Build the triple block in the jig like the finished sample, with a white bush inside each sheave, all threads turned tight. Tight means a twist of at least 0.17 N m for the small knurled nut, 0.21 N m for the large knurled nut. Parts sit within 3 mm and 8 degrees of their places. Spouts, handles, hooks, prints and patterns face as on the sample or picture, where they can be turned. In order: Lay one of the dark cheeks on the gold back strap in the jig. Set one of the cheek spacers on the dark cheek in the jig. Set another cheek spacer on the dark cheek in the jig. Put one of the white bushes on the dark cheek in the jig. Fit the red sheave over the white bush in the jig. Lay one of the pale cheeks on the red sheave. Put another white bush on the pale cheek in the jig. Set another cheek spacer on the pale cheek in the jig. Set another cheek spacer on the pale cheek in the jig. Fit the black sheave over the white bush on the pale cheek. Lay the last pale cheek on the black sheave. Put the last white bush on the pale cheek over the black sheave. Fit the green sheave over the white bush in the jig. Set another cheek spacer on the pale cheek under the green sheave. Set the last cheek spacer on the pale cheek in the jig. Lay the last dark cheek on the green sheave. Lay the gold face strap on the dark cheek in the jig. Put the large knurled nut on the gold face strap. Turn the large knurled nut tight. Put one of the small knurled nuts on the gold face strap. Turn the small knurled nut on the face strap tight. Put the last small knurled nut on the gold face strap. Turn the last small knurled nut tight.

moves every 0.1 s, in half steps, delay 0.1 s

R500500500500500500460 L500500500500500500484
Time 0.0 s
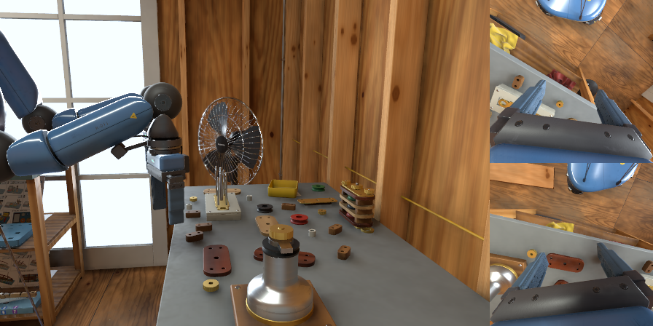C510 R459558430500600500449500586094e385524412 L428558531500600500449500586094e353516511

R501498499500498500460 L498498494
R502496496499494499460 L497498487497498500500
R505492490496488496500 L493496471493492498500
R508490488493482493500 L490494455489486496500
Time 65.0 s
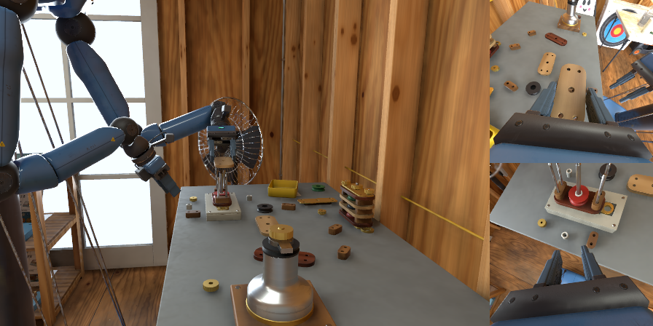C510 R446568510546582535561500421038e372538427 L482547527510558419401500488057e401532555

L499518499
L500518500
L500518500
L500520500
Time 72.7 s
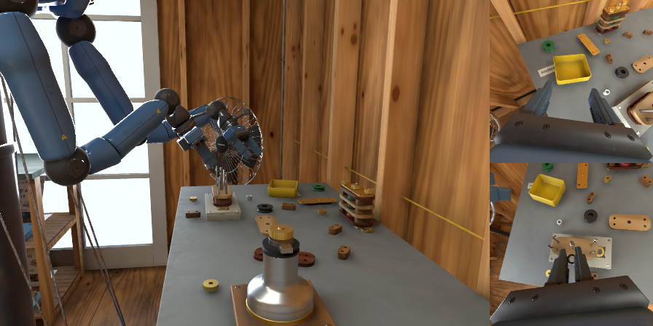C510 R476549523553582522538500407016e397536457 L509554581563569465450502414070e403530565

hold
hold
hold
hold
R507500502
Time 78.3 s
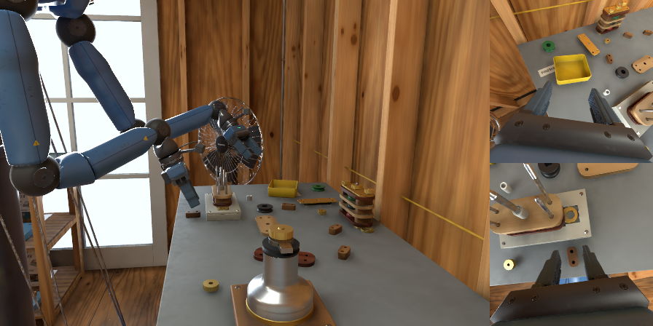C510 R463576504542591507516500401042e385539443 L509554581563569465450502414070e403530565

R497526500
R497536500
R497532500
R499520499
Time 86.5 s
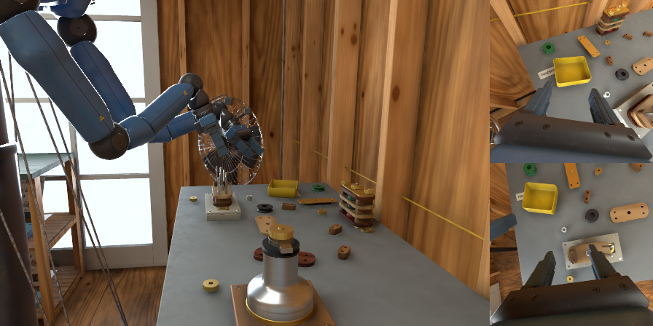C510 R484543536543590505512499401064e414525477 L512553580563569465450502413070e405530564

B528489500
B530488500
B531487501
B531488501
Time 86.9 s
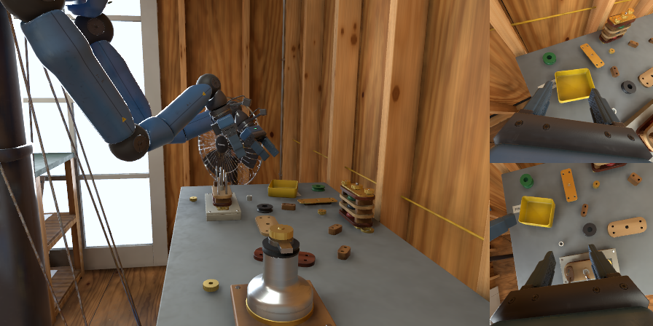C510 R498544532542591505512500401064e427526474 L526554576563569465450502414070e418530561

B529489500
B526490500
B522491500
B517493500
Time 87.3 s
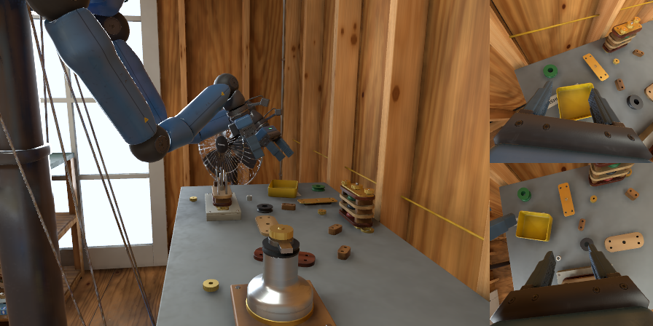C510 R513544529542591505512500401064e443526470 L540554573563569465450502413070e434530557

B511496500
hold
hold
hold
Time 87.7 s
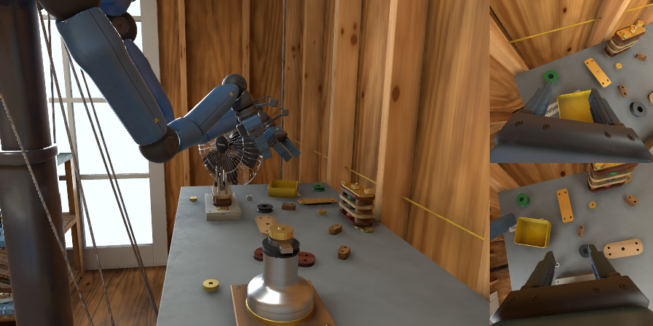C510 R515544528542591505512500401064e446526469 L543554572563569465450502413070e437530557

hold
hold
hold
hold
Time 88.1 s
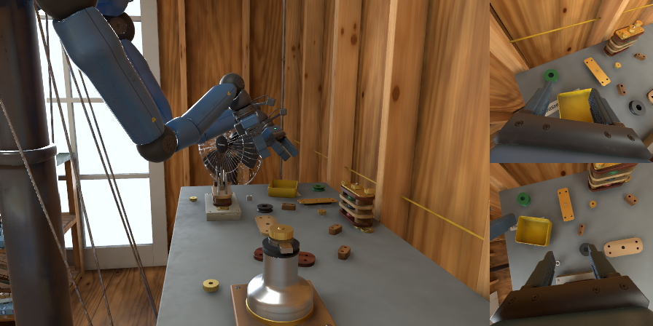C510 R515544529542591505512500401064e446526469 L543553573563569465450502413070e436530557

hold
hold
R502500493
R507504483499502499500
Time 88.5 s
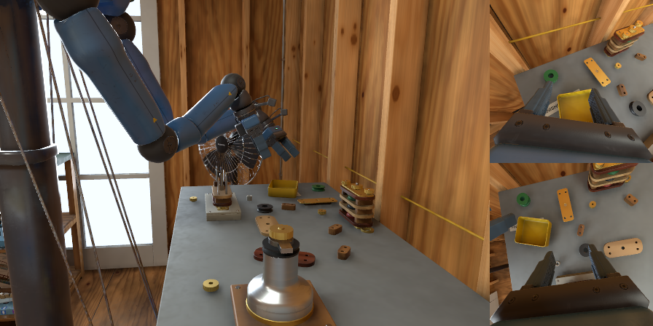C510 R515544528542591505512500401064e446526469 L543554572563569465450502413070e437530557

R515510468500504497500
R522516456500506497500
R529520439499510496500
R534524424499514493500
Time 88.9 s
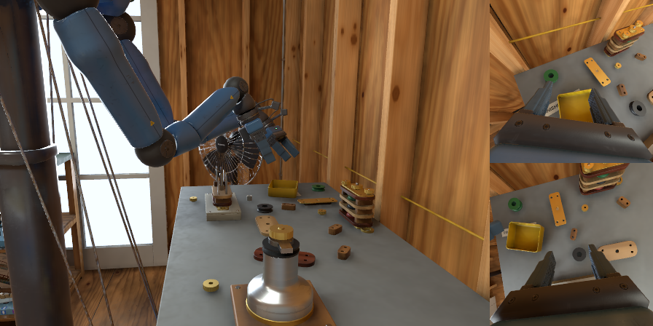C510 R519547520544590503508499400064e445527465 L543554572563569465450502413070e437530557

R541530410499518490500
R546532401498522489500
R547534397497524487500
R549534395495526486500
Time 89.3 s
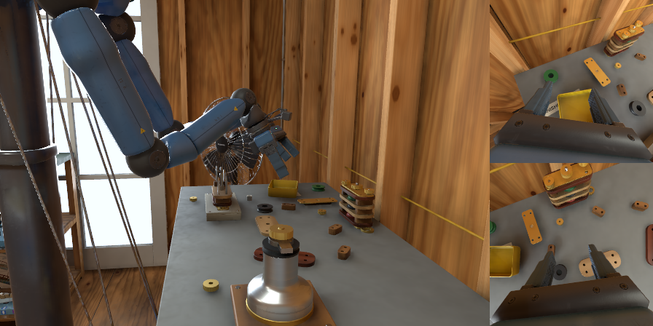C510 R529554500550586495493498400064e443532456 L543553572563569465450502413070e437530557

R547534397495526486500
R547532397497526484500
R547534397497526484500
R547534397497526487500
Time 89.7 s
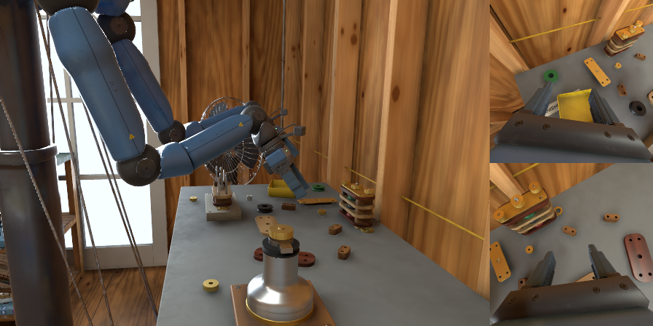C510 R540561477557580482473497404064e440534447 L543554572563569465450502413070e437530557

R547534397497526487500
R547532399497524487500
R542530409498520489500
R539526420498516491500
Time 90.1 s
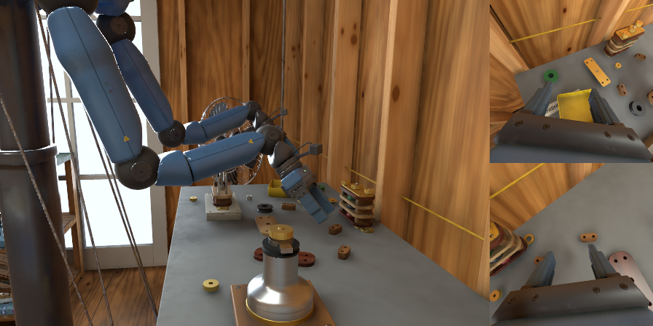C510 R550569454560574469455499410064e441535442 L543554572563569465450502413070e437530557

R531520435499510493500
R523514450499506496500
R515510468499504499500
R510506481499502499500
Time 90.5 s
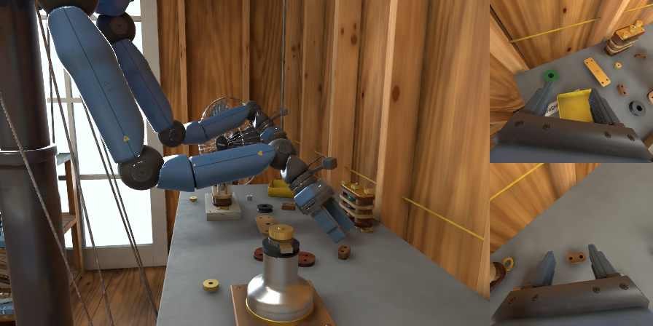C510 R556574441560571464449500414064e444534440 L543554572563569465450502413070e437530557

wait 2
R500498500
hold
R500500500
R499508501
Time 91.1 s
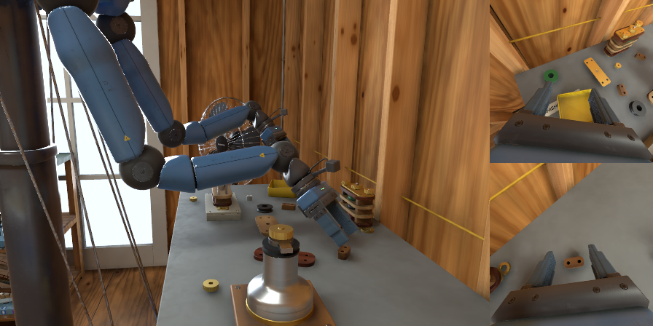C510 R557574439560571464449500414064e445534439 L543554572563569465450502413070e437530557

R499516501
R499528499501502499500
R499536499
R500530500500500500500
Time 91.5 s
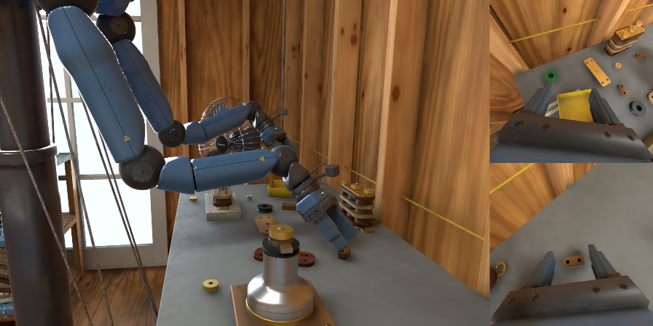C510 R557578439560571463448500415064e445534439 L543554572563569465450502413070e437530557

R500520500
hold
hold
R499500501500500500469
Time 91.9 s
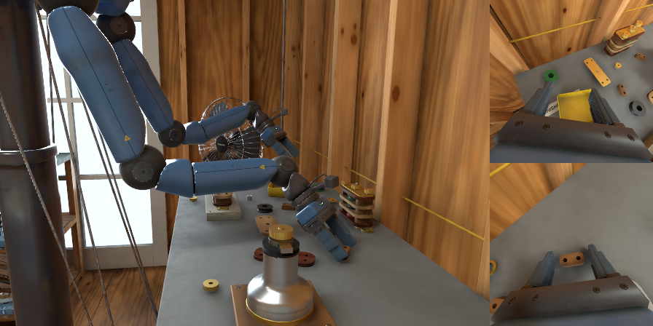C510 R557583439560571463448500415064e445534439 L543554572563569465450502413070e437530557

hold
hold
hold
hold
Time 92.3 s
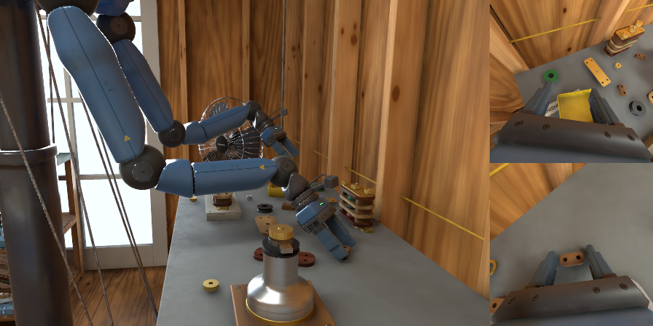C510 R557583439560571463448500415044e445534439 L543554572563569465450502413070e437530557

hold
hold
hold
R500490500
R499480499501500499500
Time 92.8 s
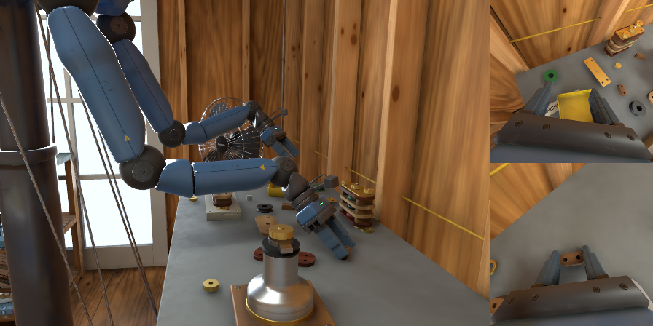C510 R557583439560571463448500415043e445534439 L543554572563569465450502413070e437530557

R494474502509506495500
R488472505516512488500
R479472513526518485500
R471472518535524482500
